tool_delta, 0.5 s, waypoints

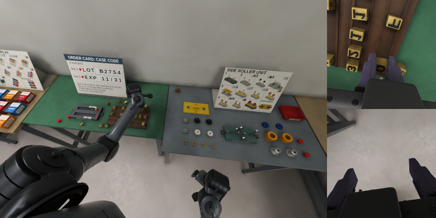R 202 744 5, 0 100 0, 74 0 -67, 94. L -169 751 464, 0 100 0, 4 0 100, 21. Base. Head 42 59. Camera 1666, 0 85 52, 100 0 0

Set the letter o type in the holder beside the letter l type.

R500500500 L562500469498500501479 B500500500 E499500
